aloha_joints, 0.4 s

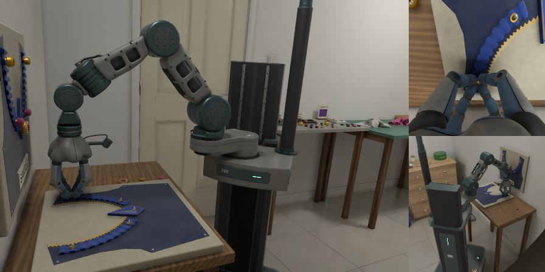R joints 28 17 32 100 0 48 -44, 494 -366 45, 1 -1 -100, 100 -2 1, 10, tips 0 -13 157, 16 0 157, 0 16 158, -12 0 156. Torso joints 555. Base. Camera 1093 221 400, -92 -32 -22, -34 94 6
[0.495, 0.289, 0.564, 1.740, -0.001, 0.830, -0.763, 0.06, 0.000, -0.013, 0.157, 0.016, 0.000, 0.157, 0.000, 0.016, 0.158, -0.012, 0.000, 0.156, 0.555, 0.000, 0.000, 0.000]

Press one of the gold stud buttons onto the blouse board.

[0.494, 0.286, 0.562, 1.737, 0.003, 0.845, -0.760, 0.00, 0.000, -0.006, 0.155, 0.008, 0.000, 0.154, 0.000, 0.005, 0.153, -0.007, 0.000, 0.153, 0.554, 0.000, 0.000, 0.000]
